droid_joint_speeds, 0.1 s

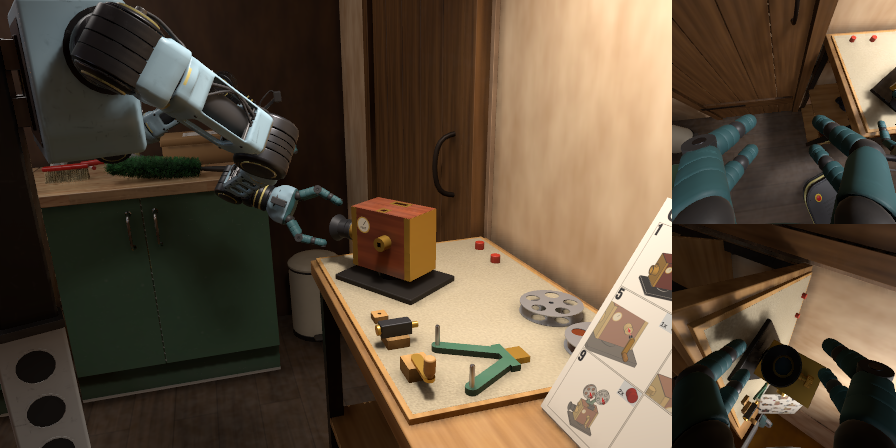R joints 55 -5 -107 71 7 -115 106, 478 -43 98, 69 -62 -37, 50 5 86, 79, tips 19 -47 131, 19 48 131, -19 47 131, -19 -47 131. L joints 11 42 -12 121 44 -75 97, 521 222 208, 58 -28 -76, -42 -91 1, 57, tips 19 37 131, 19 -37 131, -19 -37 131, -19 37 131. Torso joints 825. Base. Camera -81 -1028 456, 48 82 -31, 85 -52 -5

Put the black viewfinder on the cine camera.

[-0.01, -0.05, 0.01, -0.05, 0.00, 0.00, -0.01, 0.30, 0.000, 0.000, 0.000, 0.000, 0.000, 0.000, 0.000, 0.000, 0.000, 0.000, 0.000, 0.000, 0.00, 0.00, 0.00, 0.00, 0.00, 0.00, 0.00, 0.48, 0.000, 0.000, 0.000, 0.000, 0.000, 0.000, 0.000, 0.000, 0.000, 0.000, 0.000, 0.000, 0.000, 0.000, 0.000, 0.00]
